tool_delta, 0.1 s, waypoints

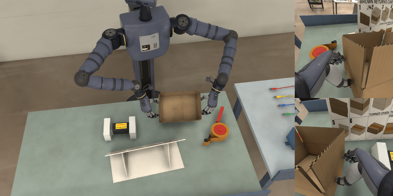R 1 1379 994, 60 75 28, -5 39 -92, 66, tips 15 6 124, 21 87 125, 4 87 125, -13 88 122, -27 88 110. L 276 1376 1001, -62 78 11, -7 -19 98, 65, tips 14 -6 124, 21 -86 125, 4 -87 125, -12 -88 122, -27 -89 109. Base. Camera 2273, -3 79 62, 100 4 0

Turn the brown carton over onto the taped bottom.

R497496520473497481496t502502501i501495500m500499500r500500500l500502500 L489503510525496521499t506499500i501499500m500500500r500500500l500499500 B500500500
